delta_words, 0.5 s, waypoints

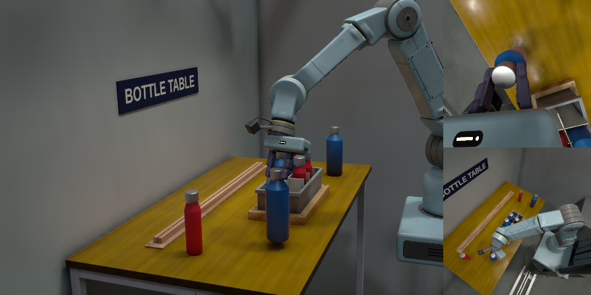R 105 333 1209, -27 90 -34, -79 0 62, 31. Base. Camera 515, -1 22 98, 100 4 0

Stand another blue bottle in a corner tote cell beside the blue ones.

R right 15 up 106 away 170 cw 31 close 31 B500500500
